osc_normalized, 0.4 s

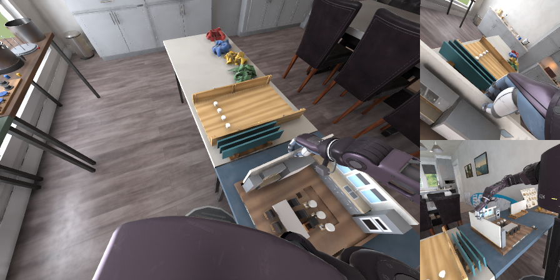R 402 -252 170, 5 -1 -100, 85 53 4, 3, tips 12 31 104, 20 47 105, 6 47 106, -9 36 47, -18 35 43. Base. Head 10 58. Camera 118 9 628, 52 9 -85, 17 -98 0

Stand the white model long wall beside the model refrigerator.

[-0.005, -0.004, -0.036, -0.012, -0.002, -0.014, 1.00, 0.001, -0.010, 0.005, 0.000, 0.000, 0.000, 0.000, 0.000, 0.000, 0.000, 0.000, 0.000, 0.000, 0.000, 0.000, 0.000, 0.000, 0.000, 0.000, 0.000]
